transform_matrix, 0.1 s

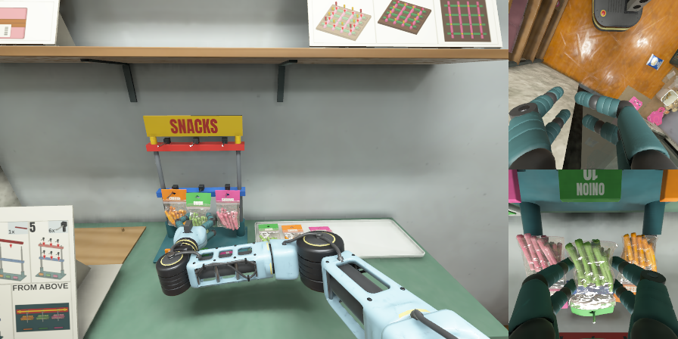R 667 -204 130, 83 -52 -17, 53 85 0, 44, tips 18 -30 131, 19 30 131, -19 30 131, -19 -30 131. L 301 523 207, -10 -1 -100, -100 1 10, 18, tips 19 -15 116, 19 -49 131, -19 -43 131, -19 -7 118. Base. Head -34 24. Camera 130 -50 547, 76 -51 -41, -56 -83 0
right matrix: -0.149 0.532 0.833 0.667 0.090 0.847 -0.525 -0.204 -0.985 -0.003 -0.174 0.130; gripper: 0.044; thumb: 0.018 -0.030 0.131; index: 0.019 0.030 0.131; middle: -0.019 0.030 0.131; ring: -0.019 -0.030 0.131
left matrix: -0.011 -0.995 -0.096 0.301 -1.000 0.012 -0.010 0.523 0.011 0.096 -0.995 0.207; gripper: 0.018; thumb: 0.019 -0.015 0.116; index: 0.019 -0.049 0.131; middle: -0.019 -0.043 0.131; ring: -0.019 -0.007 0.118
base: 0.000 0.000 0.000
head: -0.594 0.420

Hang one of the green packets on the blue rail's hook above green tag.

right matrix: -0.131 0.532 0.836 0.680 0.086 0.847 -0.525 -0.213 -0.988 0.003 -0.157 0.129; gripper: 0.040; thumb: 0.018 -0.028 0.131; index: 0.019 0.029 0.131; middle: -0.019 0.029 0.131; ring: -0.019 -0.028 0.131
left matrix: -0.011 -0.995 -0.097 0.301 -1.000 0.012 -0.010 0.523 0.011 0.097 -0.995 0.207; thumb: 0.019 -0.014 0.116; index: 0.019 -0.048 0.132; middle: -0.019 -0.043 0.132
head: -0.592 0.421
